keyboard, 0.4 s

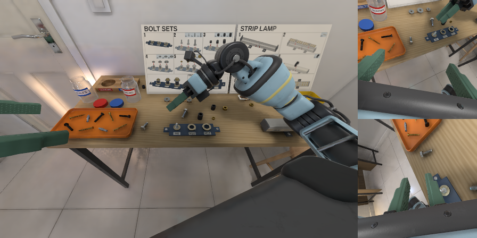R -20 260 292, -74 65 -18, 24 50 83, 28. L -230 152 131, 45 64 62, 82 -3 -57, 110. Base. Head -20 48. Camera 1177, 0 74 67, 100 0 0

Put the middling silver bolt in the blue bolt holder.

R> a45 r17 w9 k27 e14 l16
